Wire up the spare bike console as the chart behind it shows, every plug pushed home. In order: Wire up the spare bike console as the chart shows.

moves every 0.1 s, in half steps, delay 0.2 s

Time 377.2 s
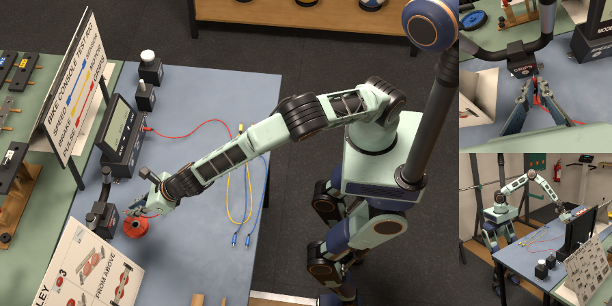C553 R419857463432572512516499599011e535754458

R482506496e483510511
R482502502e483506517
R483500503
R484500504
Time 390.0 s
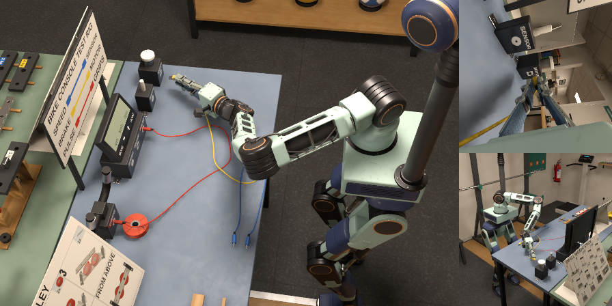C553 R446860592425508566490401501011e512808473

hold
R497506511499498499500
R493512524
R489518537497498500500
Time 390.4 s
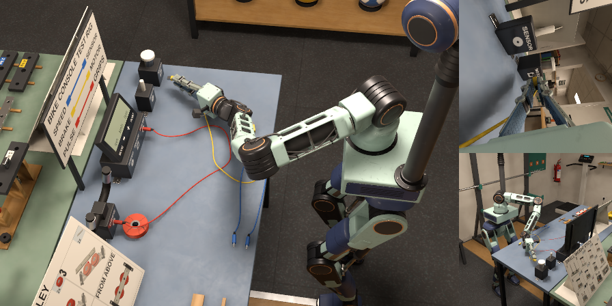C553 R445860592425509566490401501011e512808474

R486518543
R485516538497498500500
R485510524
R483504511
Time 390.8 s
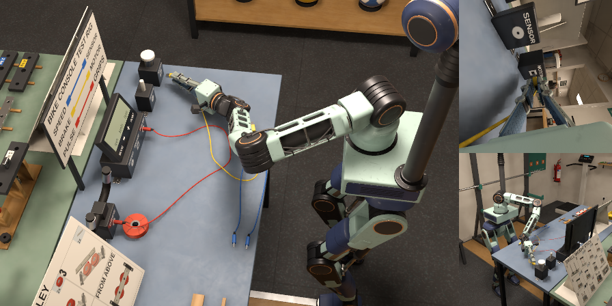C553 R442864601424510565490401503011e509811483

R483502506
R483500503
R484500502
R487500501
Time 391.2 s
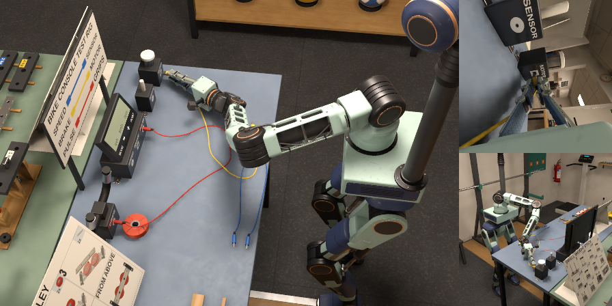C553 R439865603424510564490401503011e508812486

R492502500
R492502500
hold
hold
R492504500
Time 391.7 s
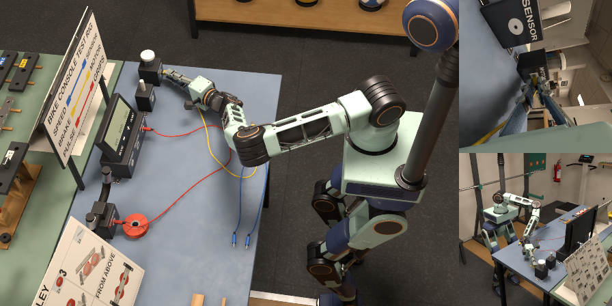C553 R437865604425510565490401503011e508812486

R489506500499500501500
R486510500
R484514502
R484516502500498500500
R482516502499498499500
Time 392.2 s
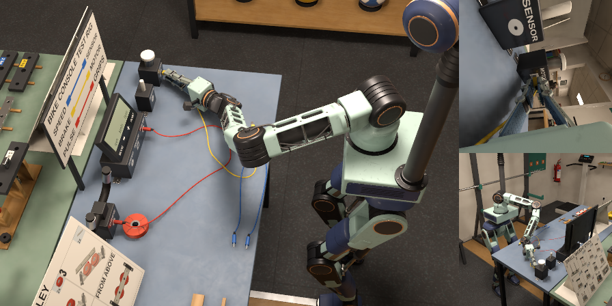C553 R436865604425508565492400503011e508814486

R479516502
R477514503
R476514502
R472514503
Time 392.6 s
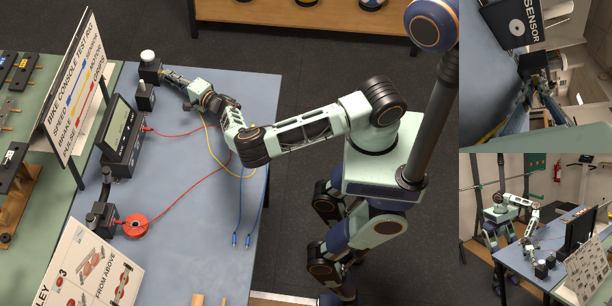C553 R436866604425508566492400503011e508814487

R472512503
R476512502
hold
hold
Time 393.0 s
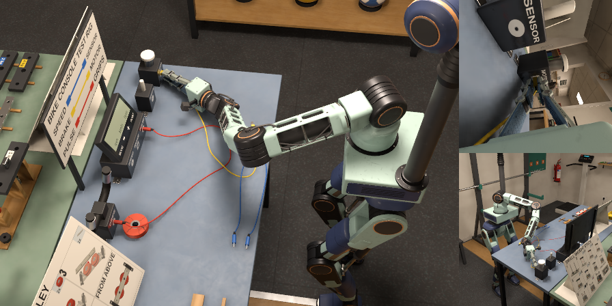C553 R435866604425508566492400503011e508814487

R483510500
R490506499
R497504500
R504500499
R504500499
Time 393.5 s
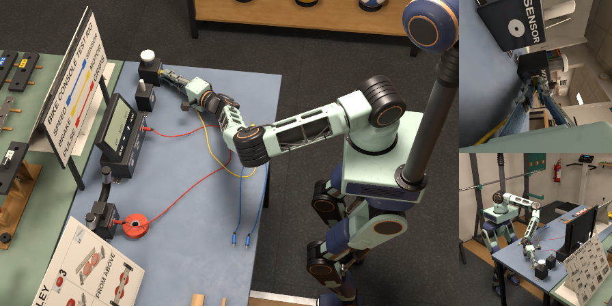C553 R435866604425508565492400503011e508814487

hold
R504502499
hold
R500500500500500500500
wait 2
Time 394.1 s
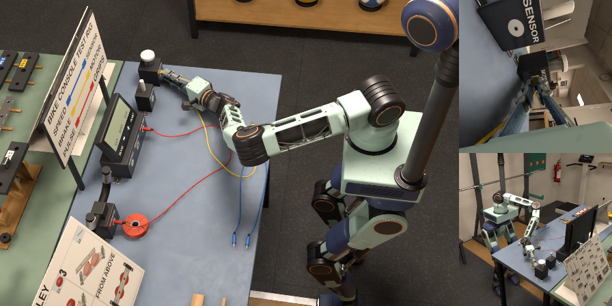C553 R435866604424508565492400503011e508813487

hold
R500500500500500500521
hold
hold
hold
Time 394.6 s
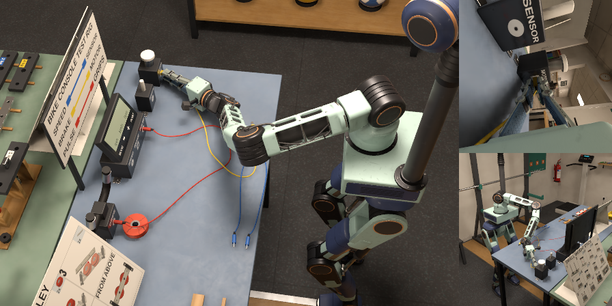C553 R435866604424508565492400503017e508813487

hold
hold
R510498493
R521496484
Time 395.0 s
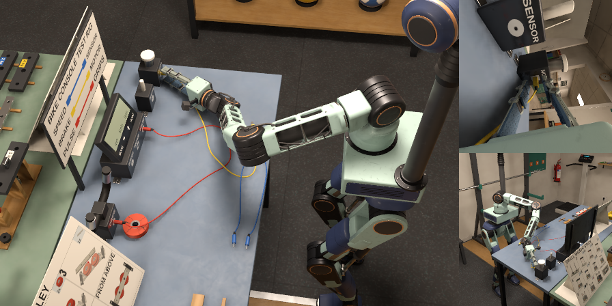C553 R435866604424508565492400503033e508813487

R530482476
R537468469497502503500
R539454466492508509500
R542448463486514514500
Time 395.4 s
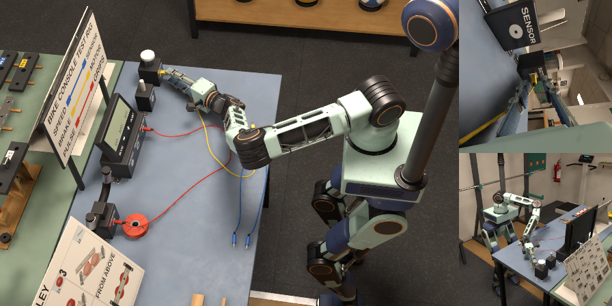C553 R441862599425508565493400504033e509809481

R541454464483518520500
R539462466480520523500
R539470466479520524500
R542476463479522524500
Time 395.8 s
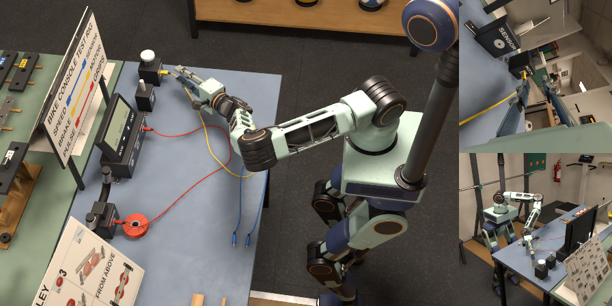C553 R450852591432508573507402517033e513796471

R542478463479522524500
R542480463479520524500
R544482464479520524500
R545484463479522524500
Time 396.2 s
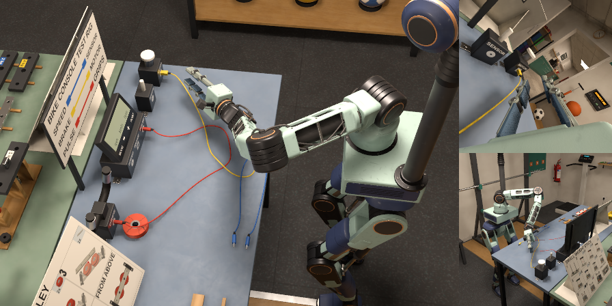C553 R460847583442509581528409531033e519784462

R546486462478522523500
R545488460478522523500
R546490462479522524500
R546492462480522523500
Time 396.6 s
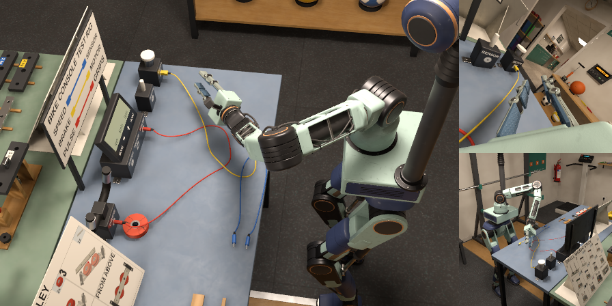C553 R470844575453515587548422539033e527773456

R544492462480520523500
R545494463479520524500
R546494462479522524500
R546496462479522521500
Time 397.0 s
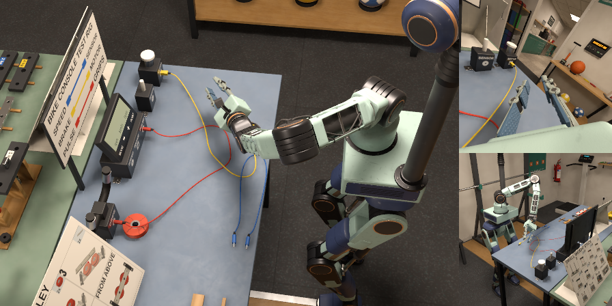C553 R481842565464523591569441542033e534761453

R545498460478522523500e537446505
R545500463480520523500
R545502463480520523500
R545502463479522524500
